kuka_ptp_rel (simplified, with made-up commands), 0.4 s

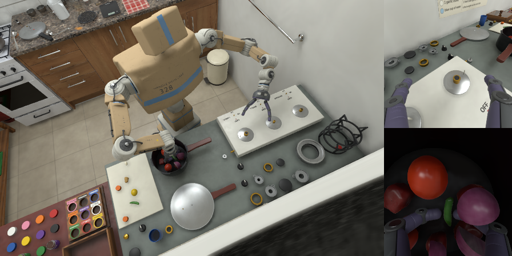R joints 88 29 -120 113 -61 -15 77, 305 -225 807, 0 0 -100, -7 100 0, 18, tips 0 -19 130, 0 16 130. L joints 29 57 -19 100 -59 6 144, 473 272 985, 49 -69 -53, -82 -58 0, 126, tips 0 75 146, 0 -74 147. Torso joints 528. Base. Camera 757 -307 1970, -41 22 -88, 61 79 -8

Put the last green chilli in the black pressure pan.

R: PTP_REL {A1 2.10, A2 0.73, A3 0.93, A4 2.35, A5 -1.70, A6 1.31, A7 1.67}
R: GRIP(19.1)
